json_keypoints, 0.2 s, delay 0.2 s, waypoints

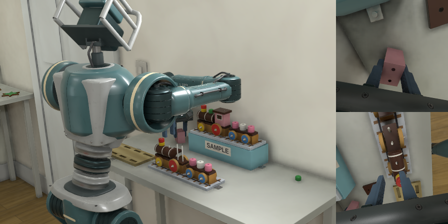R 374 38 146, 0 0 -100, -100 10 0, 31. L 614 194 38, 9 14 -99, -84 55 0, 34. Base. Camera -914 -1175 762, 70 66 -29, 67 -74 -6
{"right": {"points": [374.1, 37.3, 265.9, 399.5, 35.2, 145.9, 349.1, 40.1, 145.9]}, "left": {"points": [603.8, 177.3, 156.4, 591.8, 208.8, 38.1, 637.0, 179.2, 38.0]}, "base": [0.0, 0.0, 0.000]}

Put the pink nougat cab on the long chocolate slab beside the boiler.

{"right": {"points": [416.0, -70.4, 249.7, 439.9, -73.3, 129.4, 389.5, -68.3, 129.9]}, "left": {"points": [563.4, 155.3, 197.9, 552.5, 186.5, 79.6, 596.3, 157.8, 79.6]}, "base": [-0.1, 0.0, 0.000]}
